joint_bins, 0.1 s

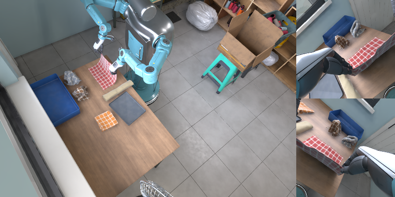R joints 119 40 -118 139 59 -72 110, 390 -128 152, -17 9 -98, 98 -4 -18, 0, tips 13 43 125, 17 52 125, 3 49 125. L joints 111 36 -110 134 59 -74 104, 400 94 150, -18 -8 -98, -98 4 18, 0, tips 17 -42 126, 26 -47 125, 5 -47 125. Torso joints 256. Base. Camera 932 908 1505, -39 -31 -87, -78 61 13

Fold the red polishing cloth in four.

125 127 127 127 125 128 129 0 128 128 128 128 128 128 128 128 128 125 128 127 127 125 129 129 1 128 128 128 128 128 128 128 128 128 128 128 128 128
